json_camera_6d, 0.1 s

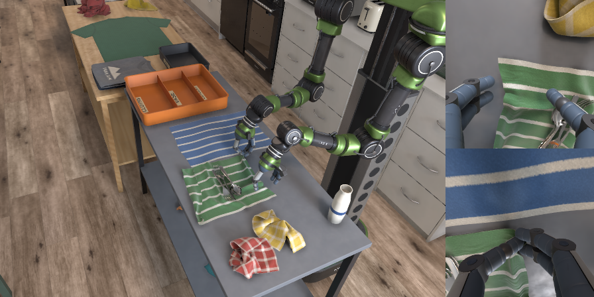R 92 20 1600, -1 81 59, 94 -20 29, 0, tips 0 -3 142, 12 3 144, -12 5 144. L 168 136 1413, -5 75 66, -84 32 -43, 70, tips 0 45 146, 12 -41 147, -12 -43 147. Base. Camera 1083, 5 -75 -65
{"right": {"position": [0.092, 0.020, 1.600], "rotation": [-0.350, -0.558, 0.752, 0.937, -0.196, 0.291], "gripper": 0.000, "thumb": [0.000, -0.003, 0.142], "index": [0.012, 0.003, 0.144], "middle": [-0.012, 0.005, 0.144]}, "left": {"position": [0.168, 0.136, 1.413], "rotation": [0.534, 0.577, -0.618, -0.844, 0.319, -0.431], "gripper": 0.070, "thumb": [0.000, 0.045, 0.146], "index": [0.012, -0.041, 0.147], "middle": [-0.012, -0.043, 0.147]}, "base": [0.000, 0.000, 0.000]}

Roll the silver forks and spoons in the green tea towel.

{"right": {"position": [0.092, 0.020, 1.600], "rotation": [-0.350, -0.559, 0.752, 0.936, -0.196, 0.291], "gripper": 0.000, "thumb": [0.000, 0.014, 0.131], "index": [0.012, -0.011, 0.137], "middle": [-0.012, -0.010, 0.137]}, "left": {"position": [0.170, 0.140, 1.416], "rotation": [0.548, 0.572, -0.610, -0.835, 0.329, -0.441], "gripper": 0.050, "thumb": [0.000, 0.034, 0.146], "index": [0.012, -0.029, 0.147], "middle": [-0.012, -0.031, 0.147]}, "base": [0.000, 0.000, 0.000]}
